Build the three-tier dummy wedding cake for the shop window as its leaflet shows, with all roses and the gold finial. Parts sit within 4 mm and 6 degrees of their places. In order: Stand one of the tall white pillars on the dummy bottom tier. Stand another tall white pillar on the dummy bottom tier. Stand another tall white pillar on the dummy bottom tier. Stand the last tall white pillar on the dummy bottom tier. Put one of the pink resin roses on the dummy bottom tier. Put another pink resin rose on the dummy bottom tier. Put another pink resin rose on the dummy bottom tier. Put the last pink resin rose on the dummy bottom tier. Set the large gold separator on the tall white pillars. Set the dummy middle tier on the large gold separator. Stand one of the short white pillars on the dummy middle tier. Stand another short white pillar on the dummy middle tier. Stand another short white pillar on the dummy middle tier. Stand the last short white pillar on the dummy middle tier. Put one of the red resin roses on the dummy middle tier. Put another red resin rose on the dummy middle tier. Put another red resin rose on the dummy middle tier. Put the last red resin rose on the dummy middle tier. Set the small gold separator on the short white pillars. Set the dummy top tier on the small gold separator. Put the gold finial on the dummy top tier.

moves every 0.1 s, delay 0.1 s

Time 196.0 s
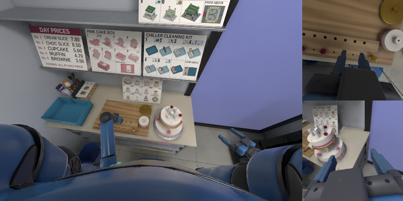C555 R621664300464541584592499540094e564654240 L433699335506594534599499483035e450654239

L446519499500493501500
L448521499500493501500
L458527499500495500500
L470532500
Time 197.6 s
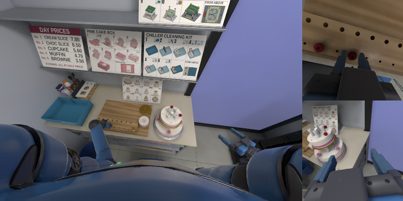C555 R621664300464541584592499540094e564654240 L404724335503594534600500493035e446654249

L500503499
hold
L500500500500500501465
hold
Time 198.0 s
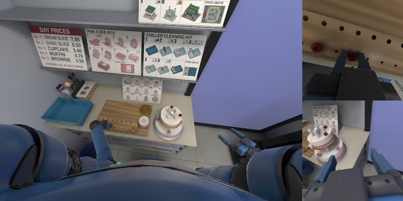C555 R621664300464541584592499540094e564654240 L404727335503594534600500493035e446654249

hold
hold
hold
hold
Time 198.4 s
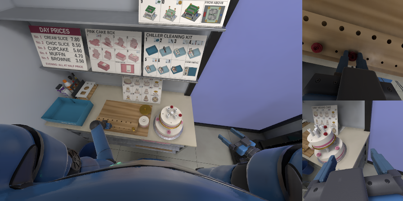C555 R621664300464541584592499540094e564654240 L404727335502594534600500493024e446654249

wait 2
L500493500
L501485500
L503474500
L506466500
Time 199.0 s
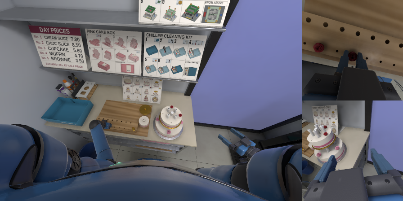C555 R621664300464541584592499540094e565654240 L405724335502594534600500493024e447654249

L515464501500503500500
L525468502499506499500
L535475503499510499500
L542480504500513500500
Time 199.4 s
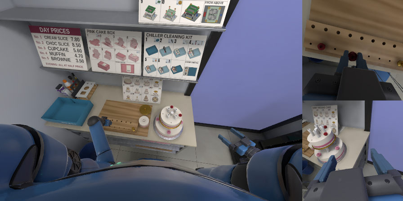C555 R621664300464541584592499540094e564654240 L411709335503594534599500489024e449655246

L547481505501514500500
L550481504500514499500
L551481504500514499500
L551481504500514499500
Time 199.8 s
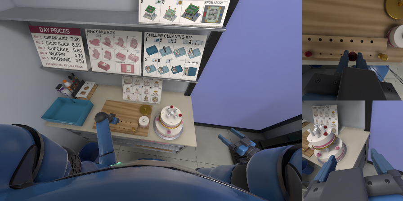C555 R621664300464541584592499540094e564654240 L431700337510594533595501470024e450654242

L551481504500514499500
L551481504500514499500
L551481504500514499500
L550480505500514499500
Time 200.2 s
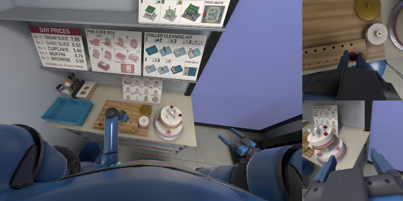C555 R621664300464541584592499540094e564654240 L453692338516594530587501451024e449654243

L550480505500514499500
L551481504500513499500
L551481504500513499500
L551480504500514500500
